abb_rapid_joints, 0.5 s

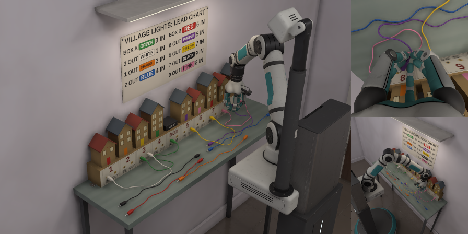R joints 34 31 96 3 56 -59, 521 -304 953, -2 6 -100, 92 39 1, 17, tips 0 -16 147, 15 -5 147, 10 13 146, -9 15 147, -16 -7 147. Torso joints 667. Base. Camera -800 1597 2229, 58 -64 -50, -74 -67 1
MoveAbsJ [34.5,31.1,95.8,2.6,55.8,-58.9], vmax, fine, tool0;
g_MoveTo 17.4;
Set_thumb [0.0,-16.2,146.8];
Set_index [15.4,-5.2,147.0];
Set_middle [9.6,13.3,146.2];
Set_ring [-9.0,15.0,147.1];
Set_little [-16.1,-6.6,147.0];
Set_torso [666.5];
Set_base [0.0,0.0,0.0];

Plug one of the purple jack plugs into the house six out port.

MoveAbsJ [23.8,25.7,108.2,1.1,46.4,-79.3], vmax, fine, tool0;
g_MoveTo 13.2;
Set_thumb [0.0,-16.6,146.5];
Set_index [15.2,-5.3,147.0];
Set_middle [9.8,13.9,146.1];
Set_ring [-10.9,-1.2,140.2];
Set_little [-9.2,7.4,141.0];
